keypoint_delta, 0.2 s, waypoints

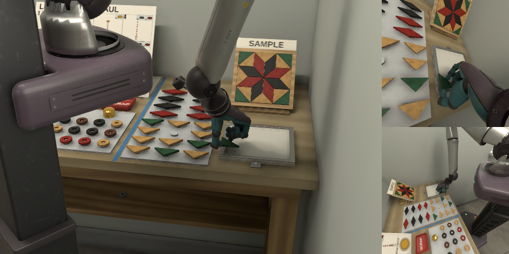R 88 587 1025, -2 100 -1, 69 3 72, 16, tips 17 24 107, 17 67 108, 6 43 69, -10 41 62, -22 40 56. Base. Camera 608, 0 46 89, 100 0 0

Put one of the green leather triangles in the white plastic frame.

R510503493503501505500500496t500501499i500498499m500500501r500500500l501500500 B500500500
